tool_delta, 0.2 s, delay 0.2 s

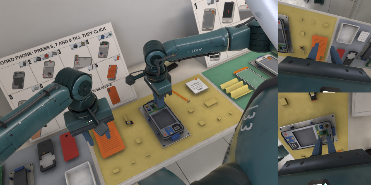R -1 557 502, 0 100 0, -42 0 91, 18. L -177 491 326, 0 100 0, -92 0 -39, 39. Base. Camera 1422, -9 70 70, 99 13 0

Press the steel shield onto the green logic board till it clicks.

R501500500500500500494 L500500500 B500500500
